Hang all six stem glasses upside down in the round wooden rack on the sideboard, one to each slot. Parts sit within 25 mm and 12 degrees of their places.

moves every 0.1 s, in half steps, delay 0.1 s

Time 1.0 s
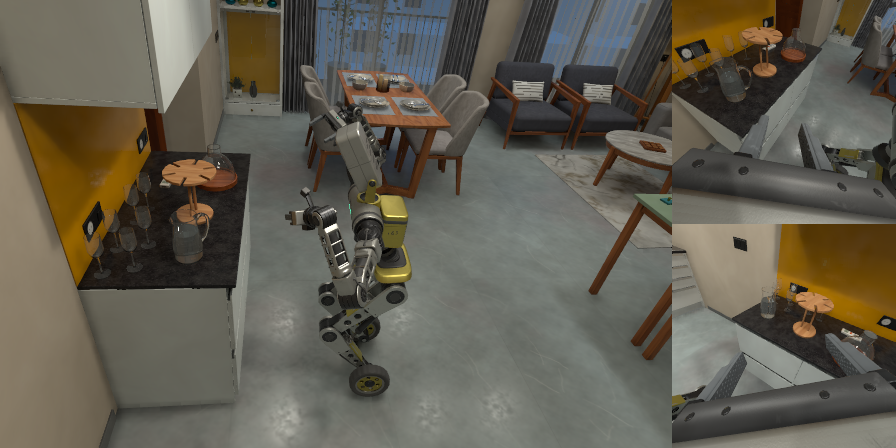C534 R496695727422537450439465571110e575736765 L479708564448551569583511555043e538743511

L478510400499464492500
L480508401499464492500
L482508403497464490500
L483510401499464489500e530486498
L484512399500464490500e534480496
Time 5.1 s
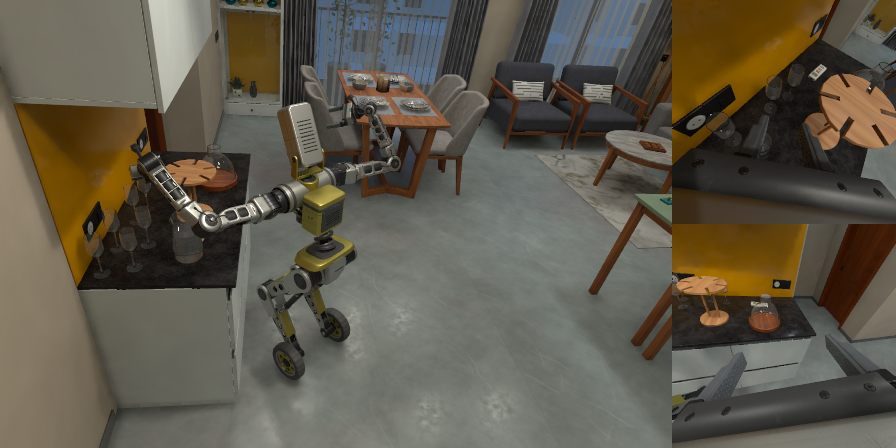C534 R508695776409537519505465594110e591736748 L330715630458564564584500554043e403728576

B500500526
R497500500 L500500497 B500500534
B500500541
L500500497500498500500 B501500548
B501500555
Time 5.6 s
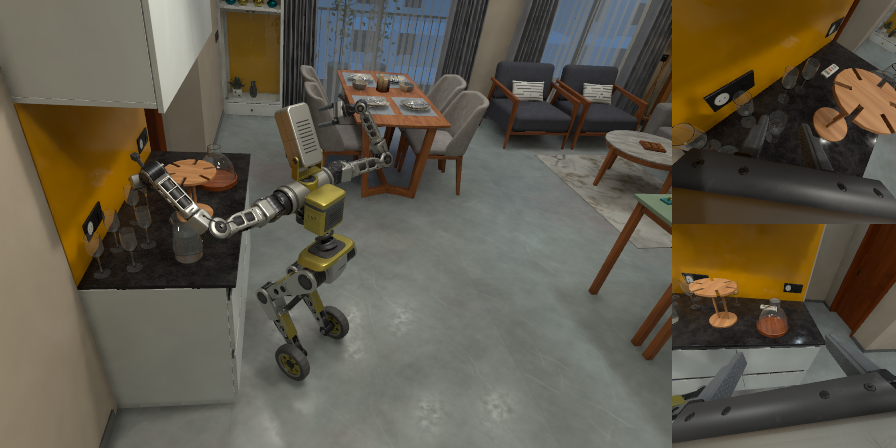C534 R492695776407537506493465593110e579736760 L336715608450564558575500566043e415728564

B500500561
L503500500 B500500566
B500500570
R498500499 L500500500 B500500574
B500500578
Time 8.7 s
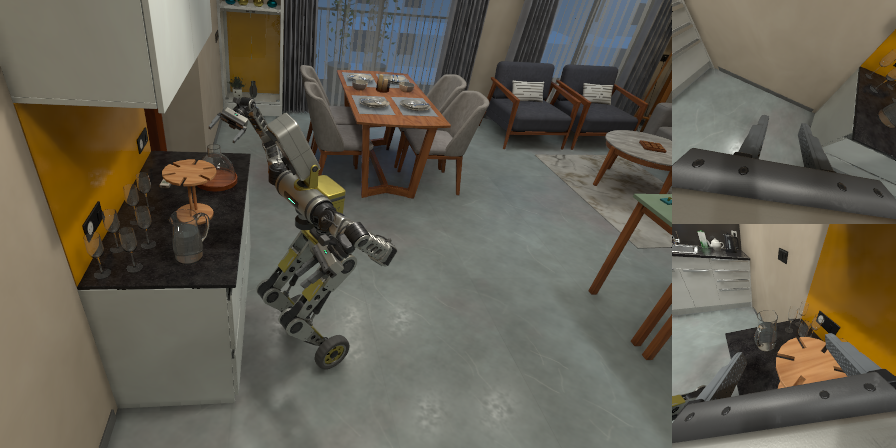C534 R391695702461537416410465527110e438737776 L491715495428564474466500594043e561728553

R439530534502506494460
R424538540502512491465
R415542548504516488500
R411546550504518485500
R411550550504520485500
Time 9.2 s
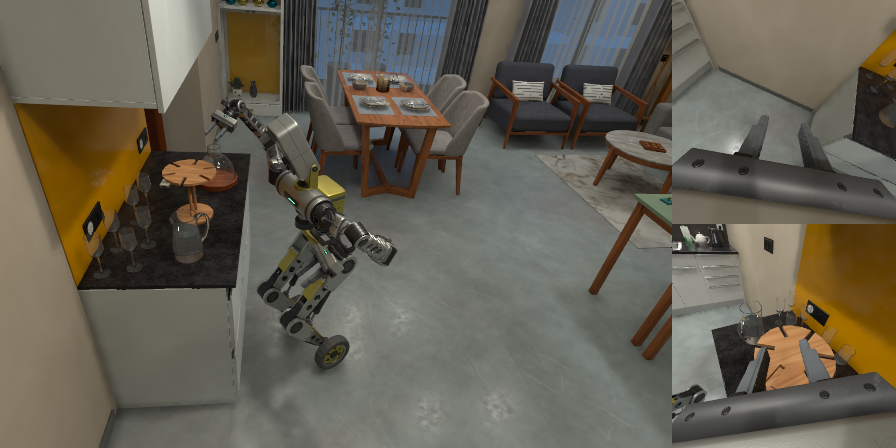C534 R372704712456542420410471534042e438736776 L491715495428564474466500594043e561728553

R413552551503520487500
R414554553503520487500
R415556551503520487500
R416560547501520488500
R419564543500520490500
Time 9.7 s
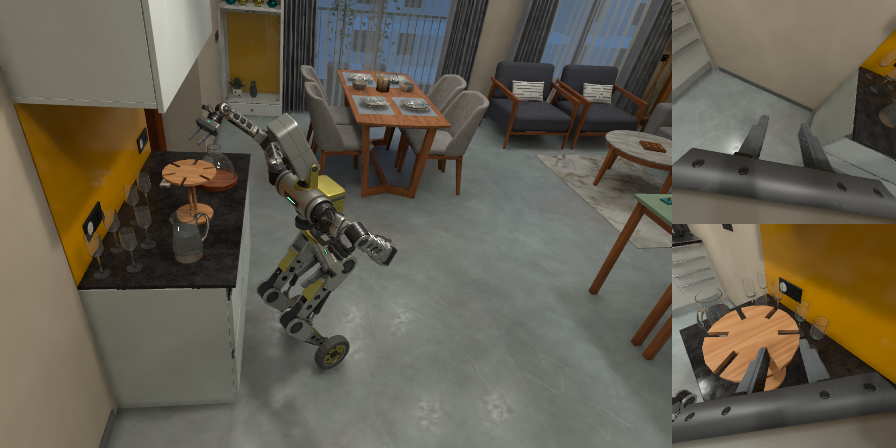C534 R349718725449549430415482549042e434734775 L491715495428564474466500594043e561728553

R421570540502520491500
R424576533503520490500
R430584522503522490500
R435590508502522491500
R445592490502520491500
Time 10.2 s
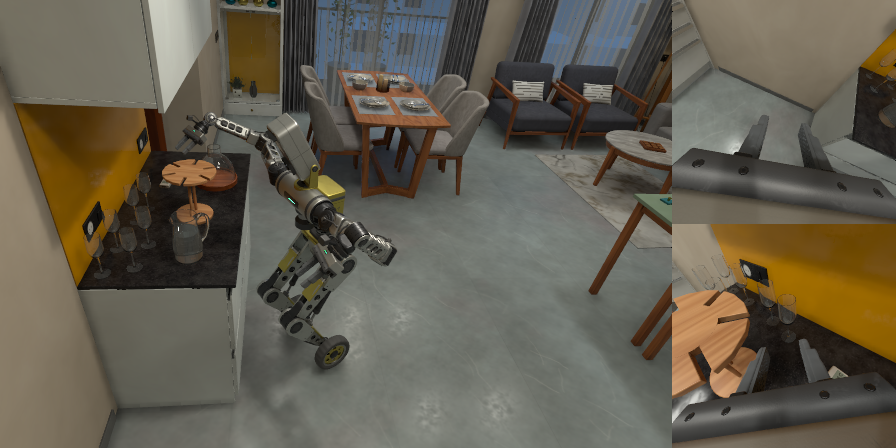C534 R329739734442555441424488564042e428734773 L491715495428564474466500594043e561728553

R454594472500520493500e482508494
R463590454497518498500
R471580440490518503500
R475576430484516508500
R476568423480514513500
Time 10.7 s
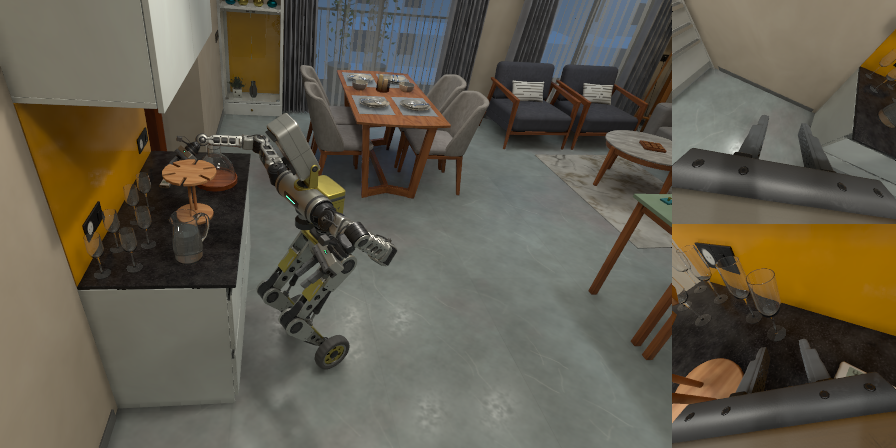C534 R318762723434555449435493576042e423735771 L491715495428564474466500594043e561728553

R471558427481512511500
R466548436483510509500
R467534454488506506500
R472522474495502504500
R480510490
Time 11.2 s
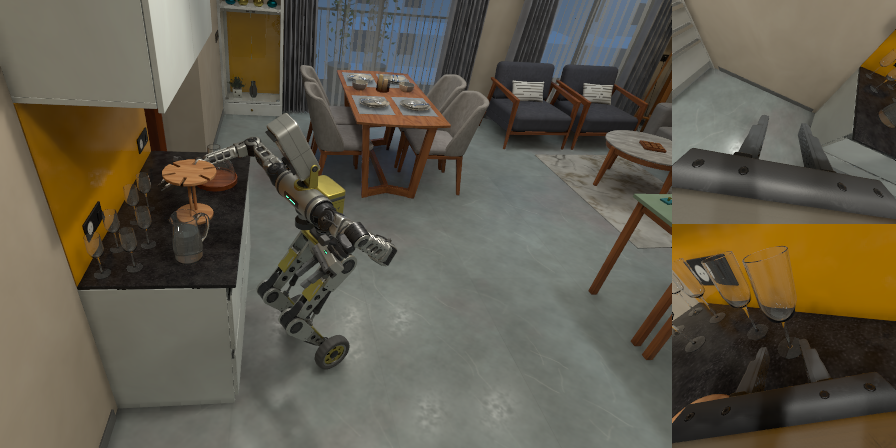C534 R310776706426542448442500582042e414738766 L491715495428564474466500594043e561728553

R491504495
R496500499
hold
hold
hold
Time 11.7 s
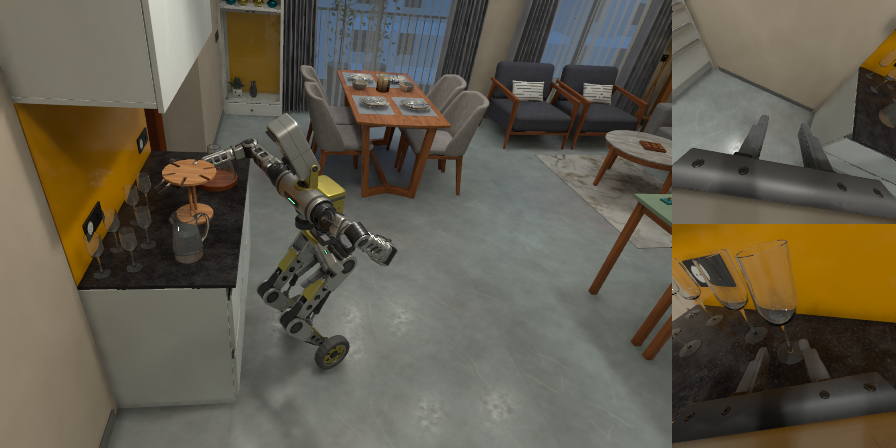C534 R308777705426542447442500582042e413739765 L491715495428564474466500594043e561728553

R482506491
R463514479499502502500
R454520472
R455522473
R460522474
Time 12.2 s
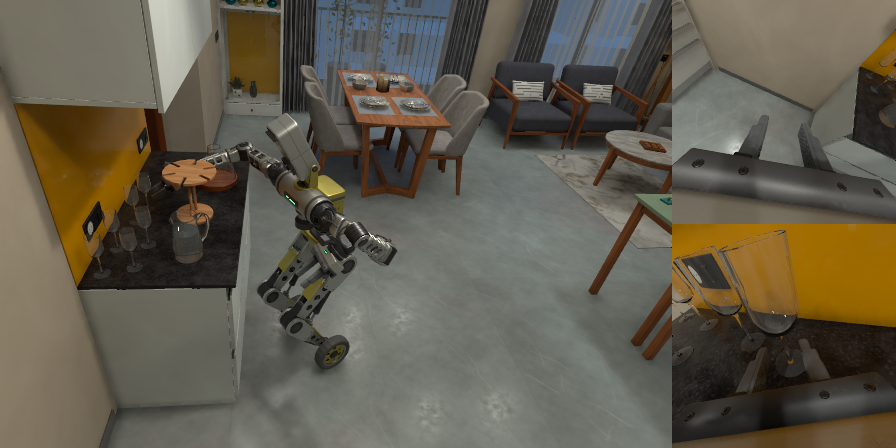C534 R300780700425541448443500582042e405743759 L491715495428564474466500594043e561728553

R465520476
R475514483
R483508489
R491504495
hold
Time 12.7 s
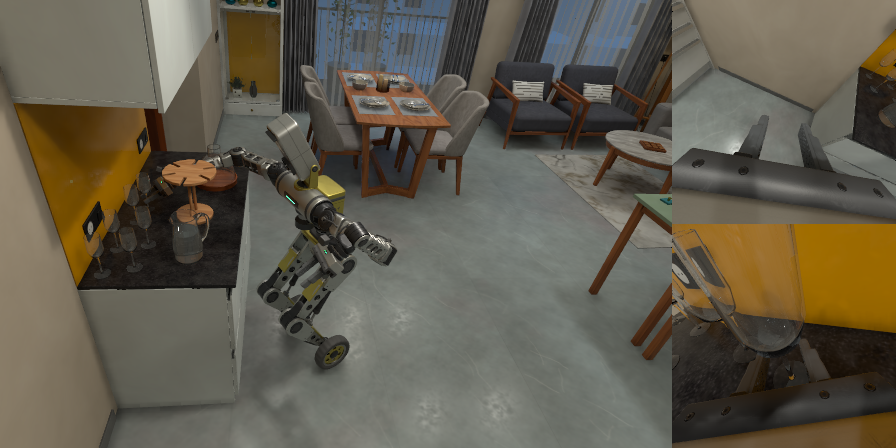C534 R294784696425541448443500582042e399746754 L491715495428564474466500594043e561728553

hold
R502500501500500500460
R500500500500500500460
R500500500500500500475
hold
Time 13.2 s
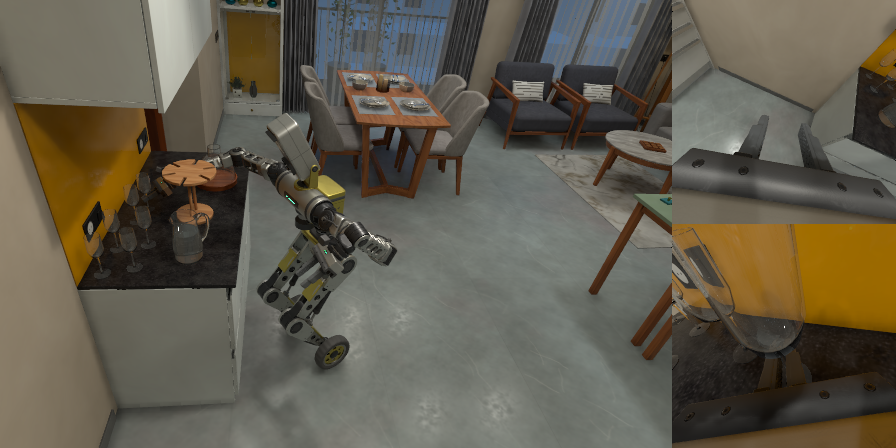C534 R294784696425541448443500582007e399746754 L491715495428564474466500594043e561728553

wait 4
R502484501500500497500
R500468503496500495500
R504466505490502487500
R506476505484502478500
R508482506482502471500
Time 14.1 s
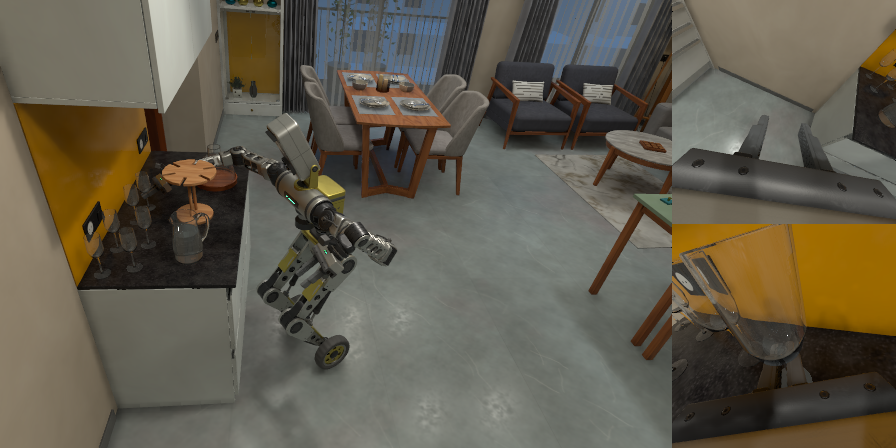C534 R294779697428544446444508582008e400745754 L491715495428564474466500594043e561728553

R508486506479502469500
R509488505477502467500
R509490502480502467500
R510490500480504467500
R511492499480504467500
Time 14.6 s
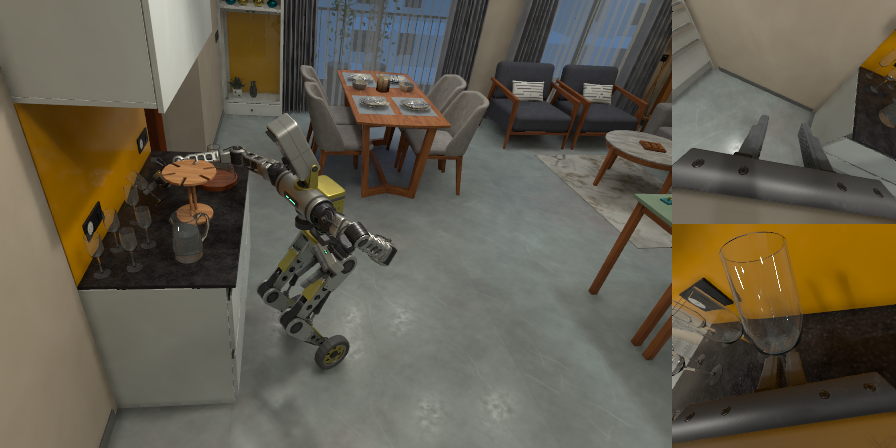C534 R297775698441553439452539579007e398744752 L491715495428564474466500594043e561728553

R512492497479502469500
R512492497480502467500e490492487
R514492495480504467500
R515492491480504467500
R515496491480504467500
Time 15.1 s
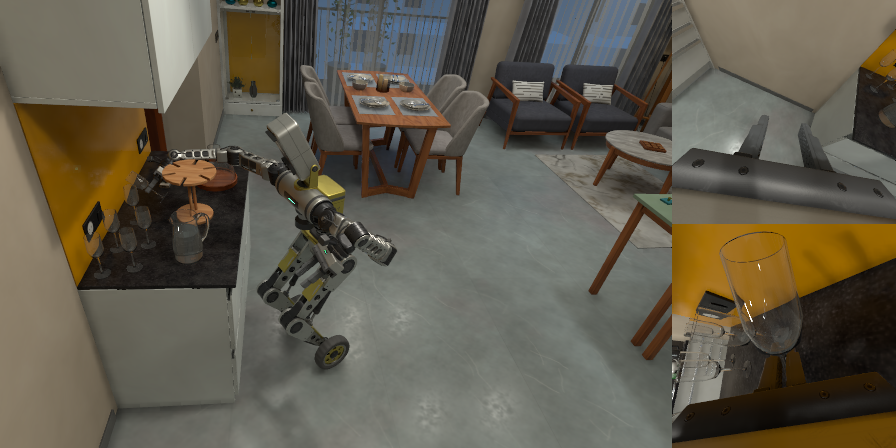C534 R300773697456556430471565570007e395743749 L491715495428564474466500594043e561728553

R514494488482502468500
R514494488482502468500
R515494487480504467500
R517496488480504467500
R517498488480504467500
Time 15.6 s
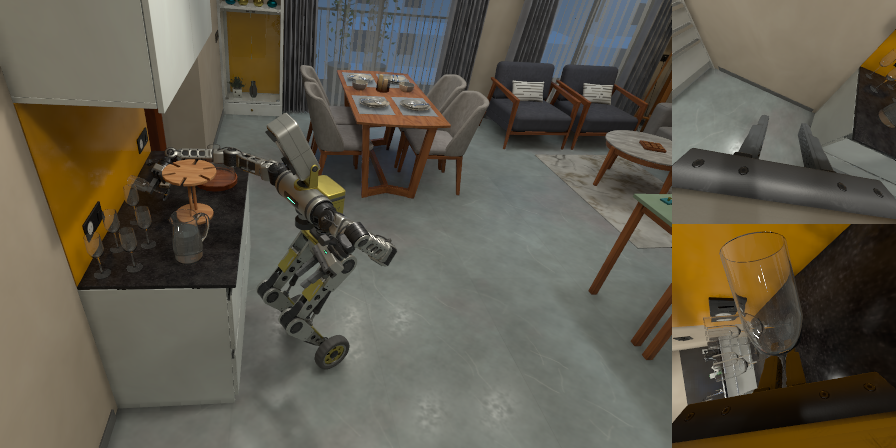C534 R304772694471554421496582558007e392744744 L491715495428564474466500594043e561728553

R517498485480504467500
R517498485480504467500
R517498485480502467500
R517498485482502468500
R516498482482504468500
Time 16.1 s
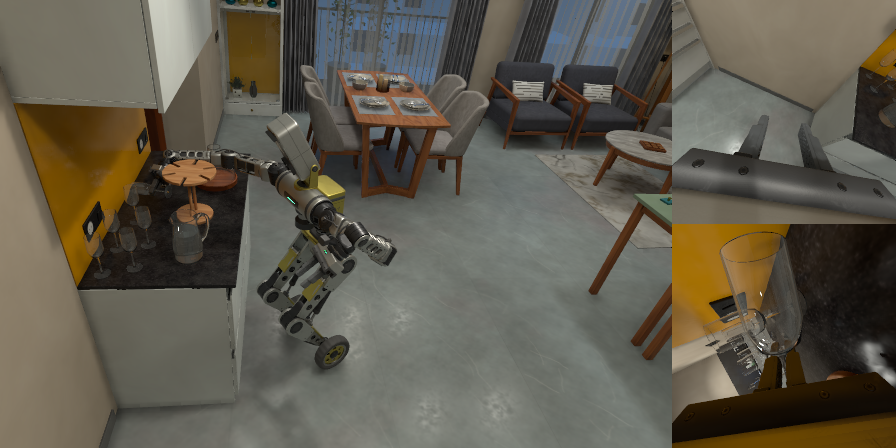C534 R308772690484546413525588541007e389745740 L491715495428564474466500594043e561728553

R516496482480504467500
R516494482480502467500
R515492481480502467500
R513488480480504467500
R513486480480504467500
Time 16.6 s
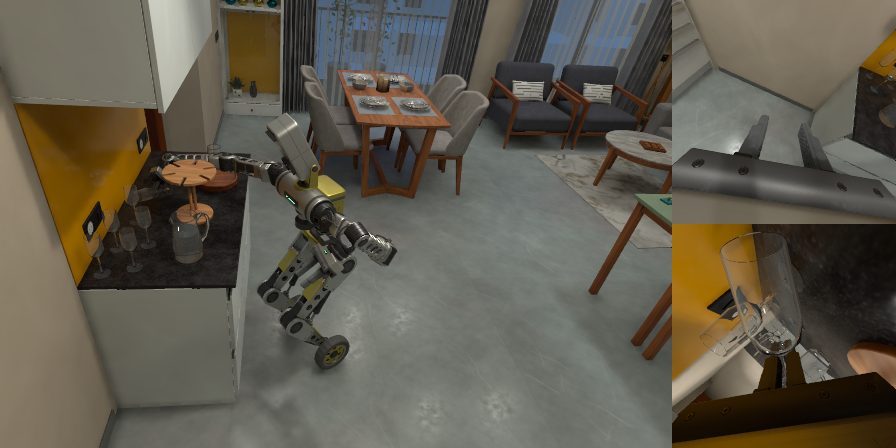C534 R313770685493533406552581525007e388748737 L491715495428564474466500594043e561728553

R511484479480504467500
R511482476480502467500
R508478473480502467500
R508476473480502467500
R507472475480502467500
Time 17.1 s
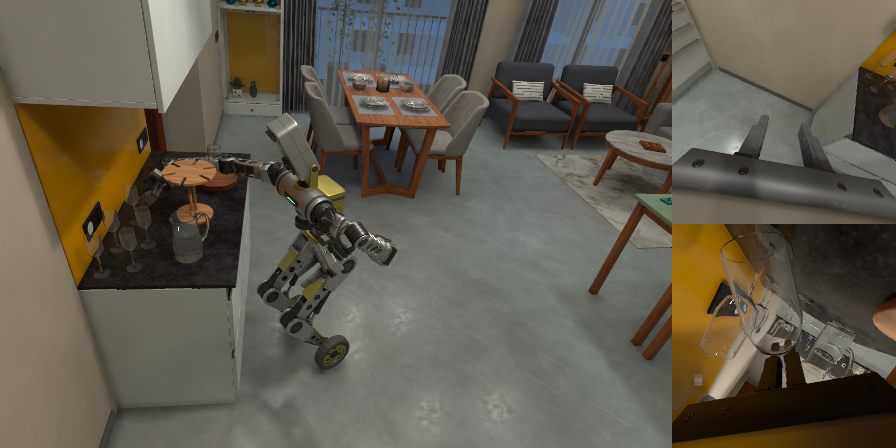C534 R315765679498517401576564510007e388750736 L491715495428564474466500594043e561728553

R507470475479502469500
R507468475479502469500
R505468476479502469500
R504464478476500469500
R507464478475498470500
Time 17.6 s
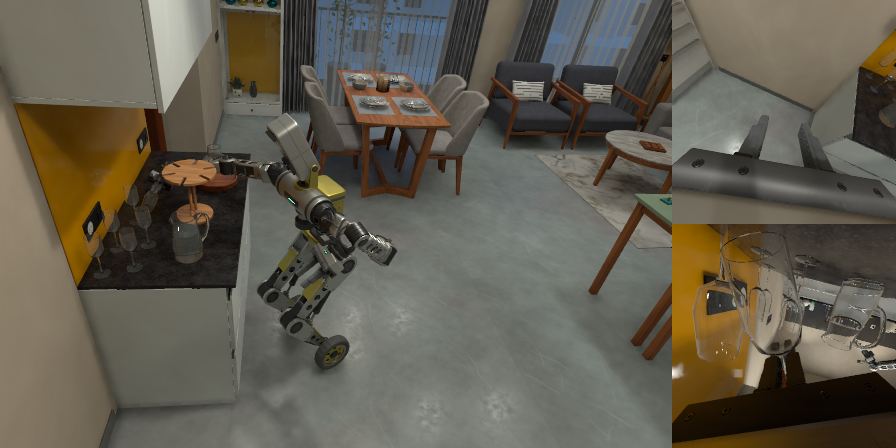C534 R317757672499498400592539498007e389752737 L491715495428564474466500594043e561728553

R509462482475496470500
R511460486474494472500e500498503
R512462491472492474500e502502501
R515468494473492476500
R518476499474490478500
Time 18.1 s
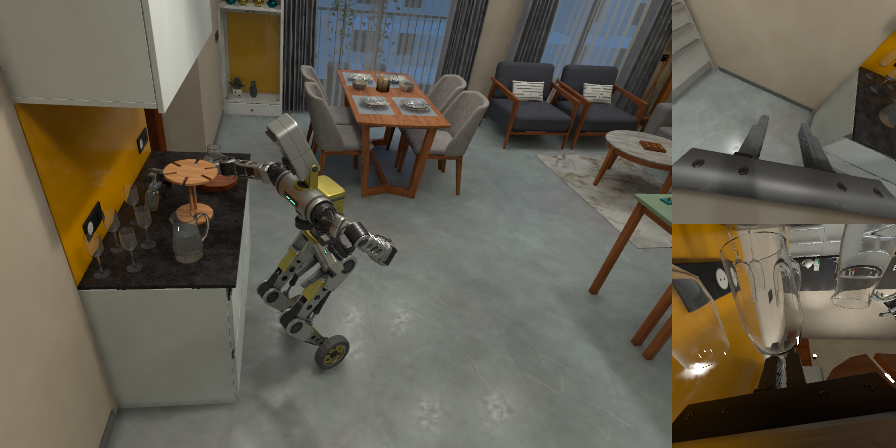C534 R320747668500474404599513497007e390753738 L491715495428564474466500594043e561728553

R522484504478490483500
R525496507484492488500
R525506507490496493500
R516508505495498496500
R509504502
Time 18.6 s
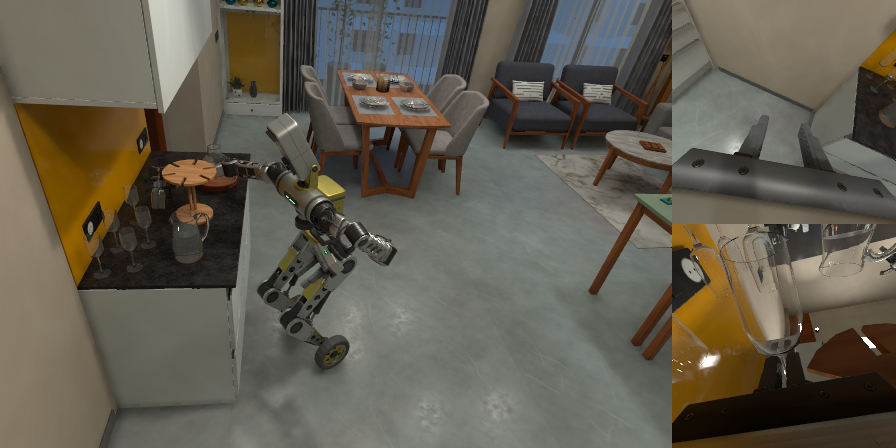C534 R326746669502459409600500502007e392756742 L491715495428564474466500594043e561728553

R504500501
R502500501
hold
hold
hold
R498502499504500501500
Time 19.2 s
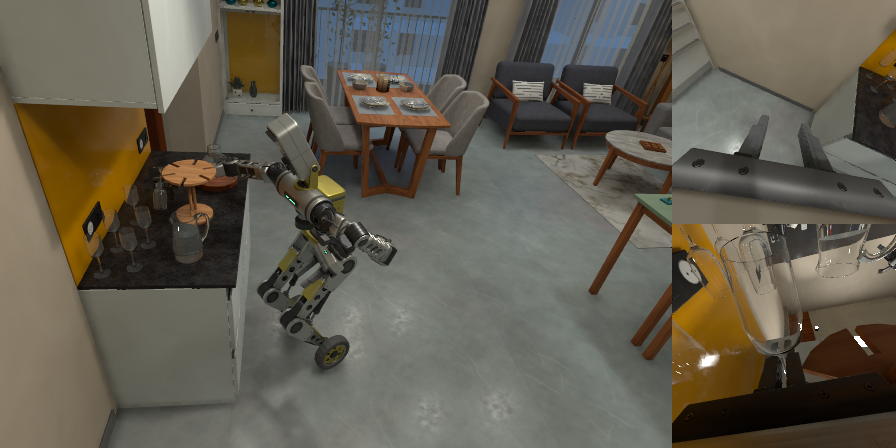C534 R326746670502459409600500502007e392756742 L491715495428564474466500594043e561728553

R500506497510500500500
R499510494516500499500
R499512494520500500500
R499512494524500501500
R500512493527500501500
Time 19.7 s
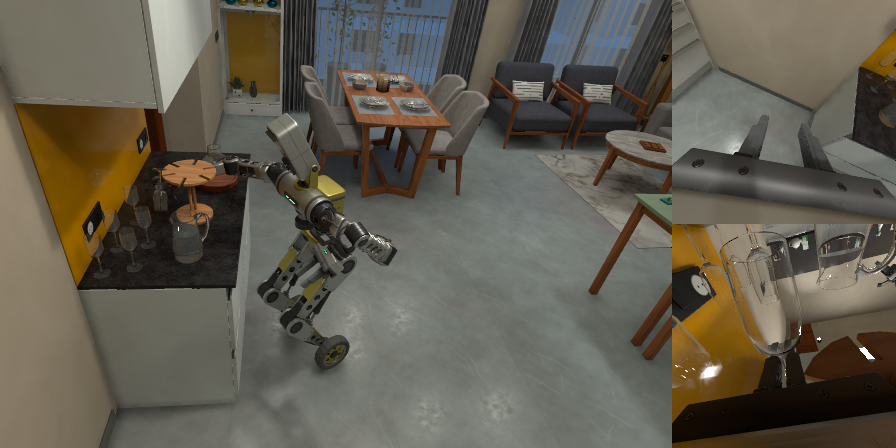C534 R326749668503473404600500503007e393753743 L491715495428564474466500594043e561728553

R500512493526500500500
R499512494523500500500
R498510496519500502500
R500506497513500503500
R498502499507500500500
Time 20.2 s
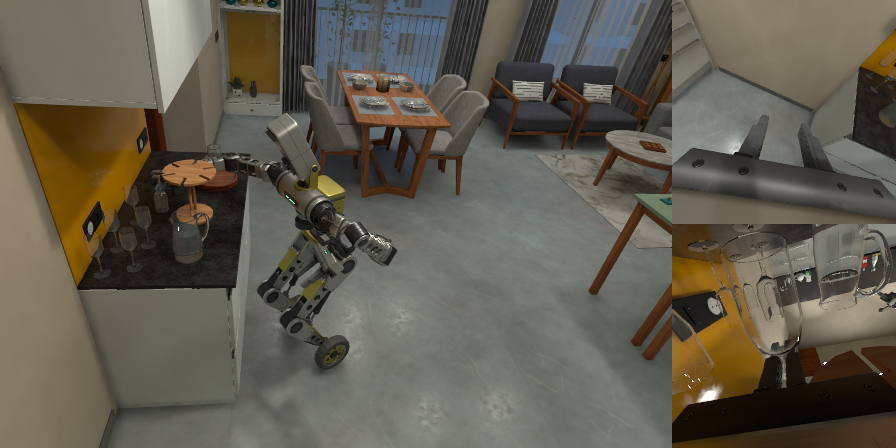C534 R326752667503492400600501503007e393749745 L491715495428564474466500594043e561728553

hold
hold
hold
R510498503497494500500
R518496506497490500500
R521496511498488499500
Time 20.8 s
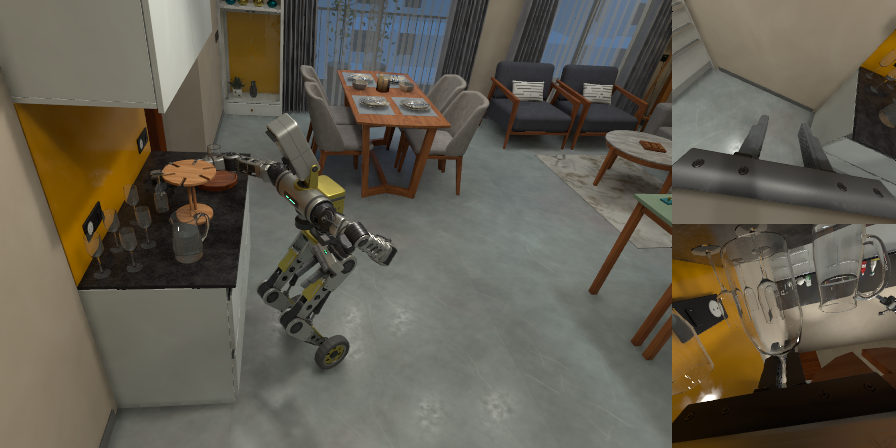C534 R327752667505493400600501505007e393749744 L491715495428564474466500594043e561728553

R525498514500484500500
R529500515500482500500
R533502513500480500500
R531504516502482501500
R528506516504484501500
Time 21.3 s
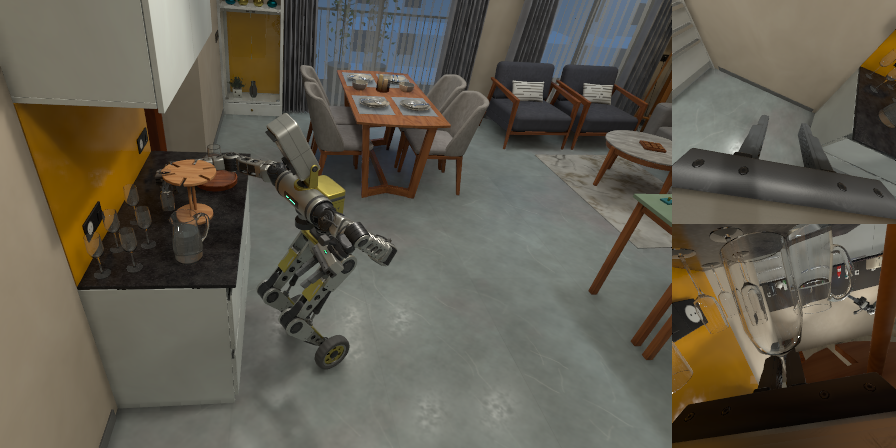C534 R334752671520493402598500520007e392749744 L491715495428564474466500594043e561728553

R517508513509488502500
R510510510510494503500
R502510507512498504500
R501510506510500503521
hold
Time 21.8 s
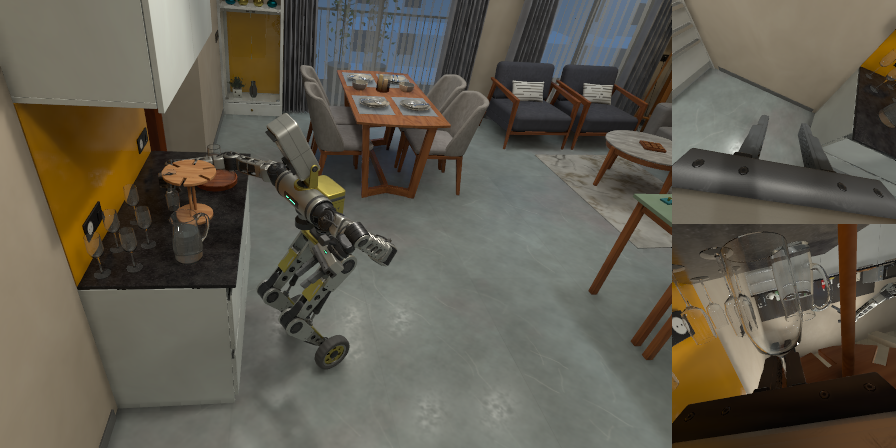C534 R338754674527501404596501527012e393748745 L491715495428564474466500594043e561728553

R499504502503500500500
hold
R500500500
hold
hold
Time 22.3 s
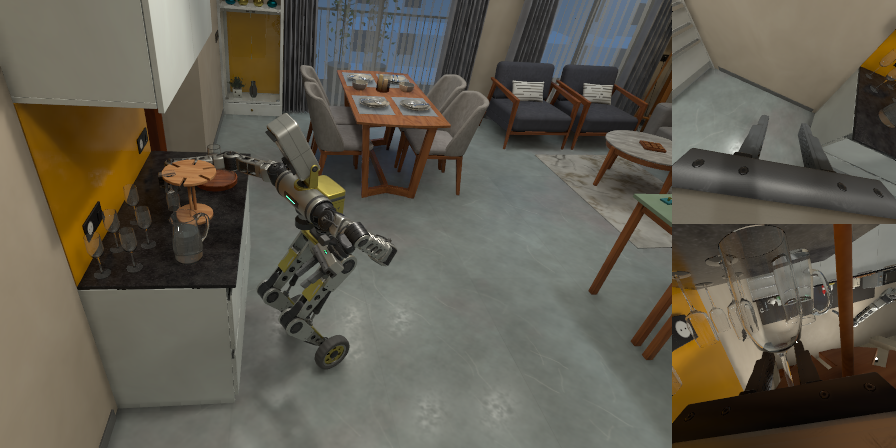C534 R337755674527503404596500527028e393748745 L491715495428564474466500594043e561728553

hold
hold
hold
hold
hold
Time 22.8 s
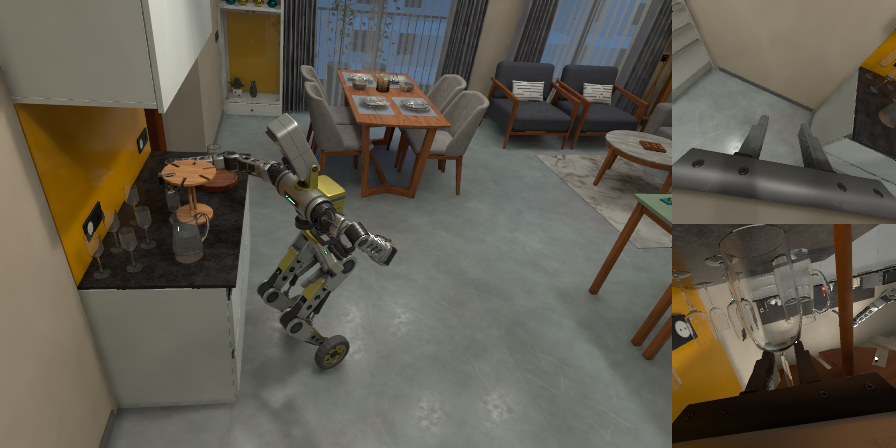C534 R337755674527503404596500527028e393748745 L491715495428564474466500594043e561728553

hold
hold
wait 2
R497500510
R493498525
R491498538
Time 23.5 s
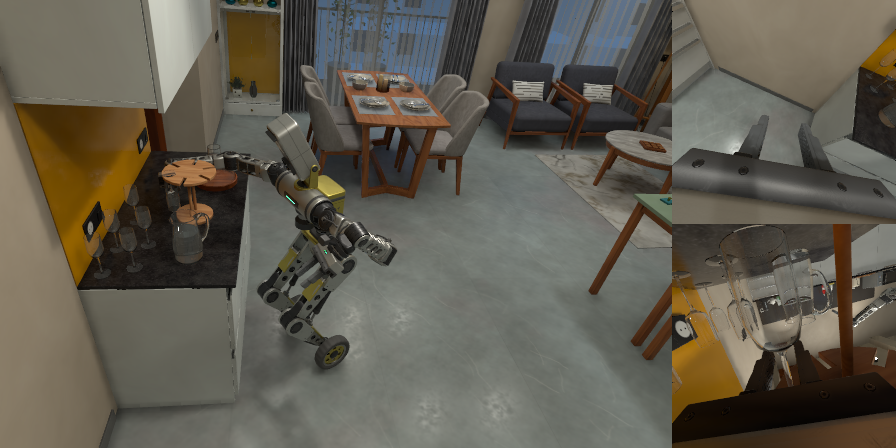C534 R337755676527503404596500527028e392748744 L491715495428564474466500594043e561728553

R487498546
R483498548501502506500
R479498544504502511500
R474500530510506520500
R471502515511508529514
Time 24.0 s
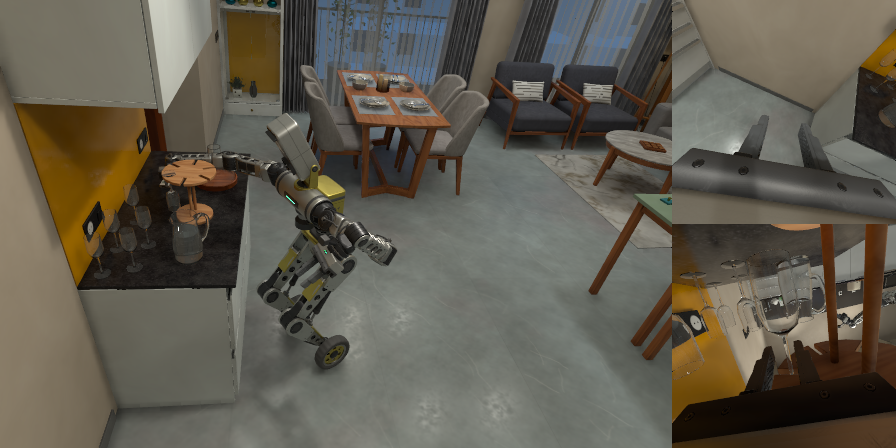C534 R333754688525507403597505526028e391747742 L491715495428564474466500594043e561728553

R470504510513508533500
R471504505513508535500
R472506506515508537500
R474506508516506535500
R475506509514502534500
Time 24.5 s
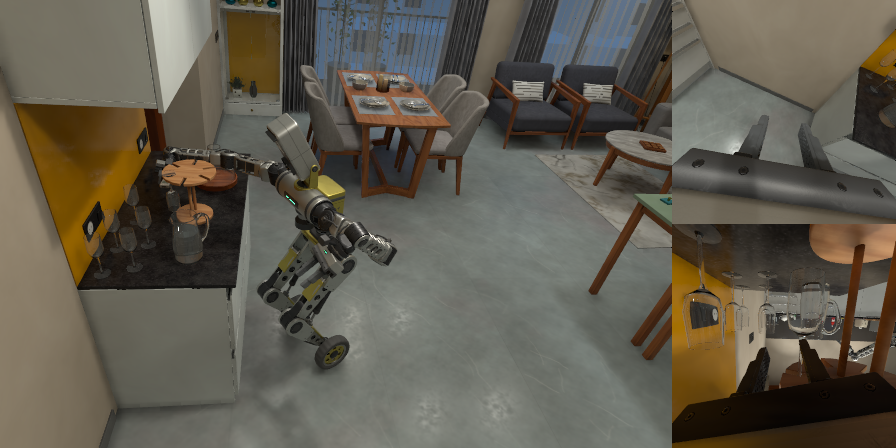C534 R325755690513524404592532521042e390744740 L491715495428564474466500594043e561728553

R477508507514502534500
R479510511514500534500
R482508514515498537500
R482510514515496537500
R483512515513496535500
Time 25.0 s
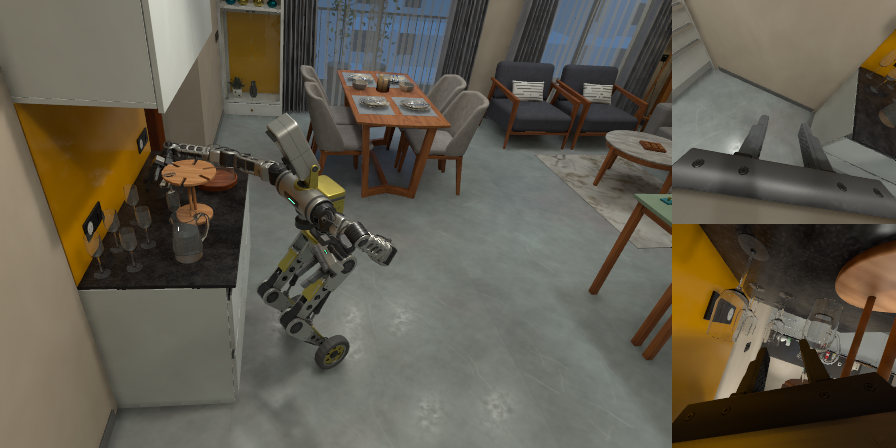C534 R319757693503540408577557527042e389742740 L491715495428564474466500594043e561728553

R485514513513494533500
R486514515513492533500
R487514513513490535500
R489514514513490535500
R490514513512490534500
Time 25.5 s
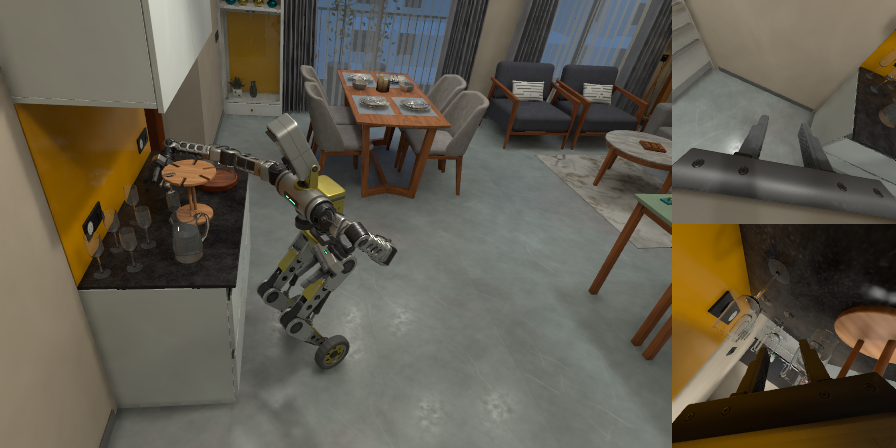C534 R315761697495550413553575540042e390741741 L491715495428564474466500594043e561728553

R491514508510488533500
R492516507510486533500
R491516505510486533500
R492516504510486533500
R492516501509486535500
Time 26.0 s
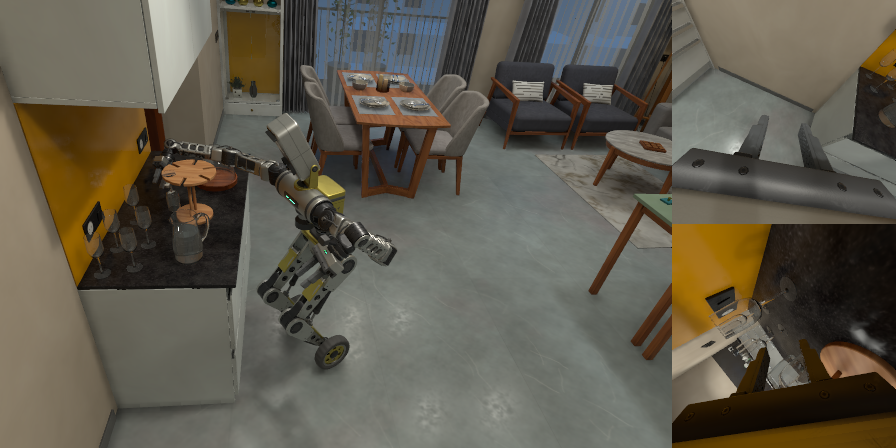C534 R313765699489555417523582552042e391742743 L491715495428564474466500594043e561728553

R494518498509484535500
R494518495507484533500
R492516494508484532500e501496506
R492516491508482532500e503498500
R493516490507482533500
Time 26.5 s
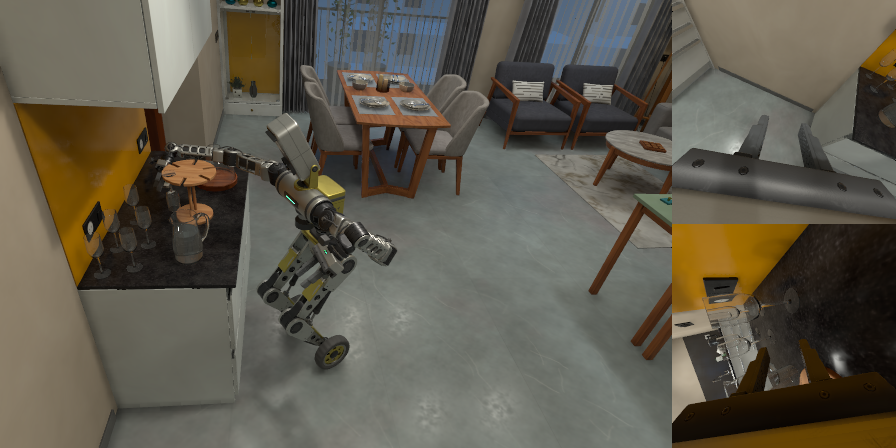C534 R311770698483557420489580559042e392742745 L491715495428564474466500594043e561728553

R493518487506482532500
R489518484506482532500
R489518481507482533500
R487518480507482533500
R487516480506482532500
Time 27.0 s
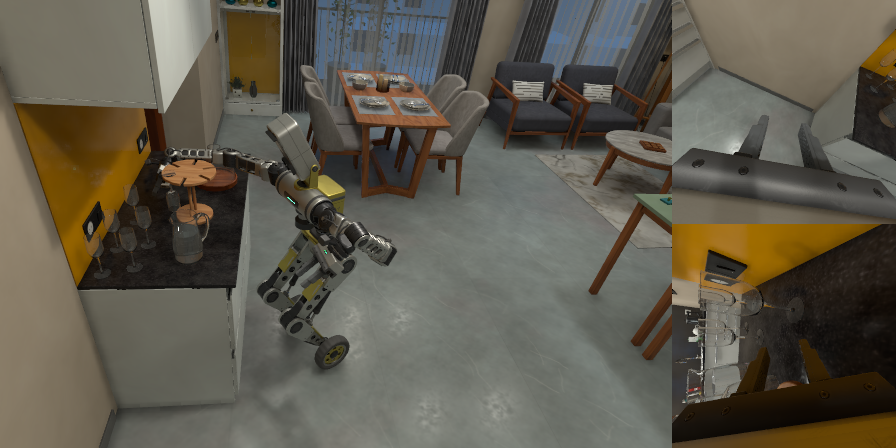C534 R309774694480556420456568559042e392745743 L491715495428564474466500594043e561728553

R485516476506484532500
R484516475504484534500
R485514476503484535500
R484512478500486536500
R486510479499488534500
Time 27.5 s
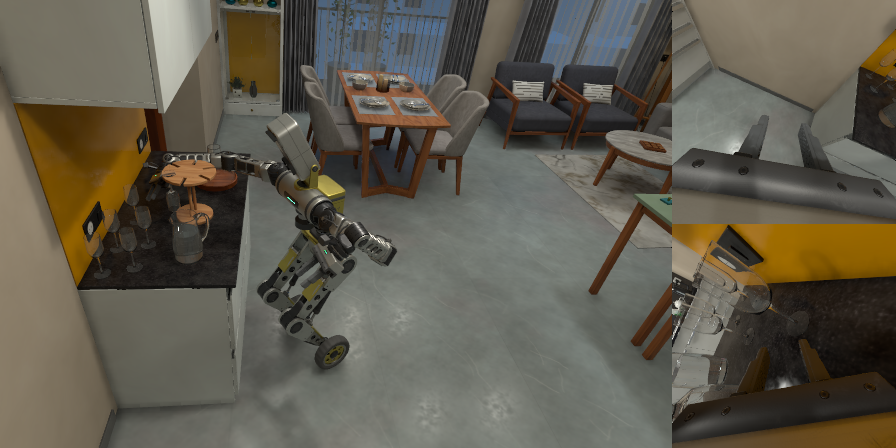C534 R305778687475552419429547552042e390748741 L491715495428564474466500594043e561728553

R486508482498490536500
R488504483495492536500
R488502486494494538500
R489500489492496537500
R492500491492498537500
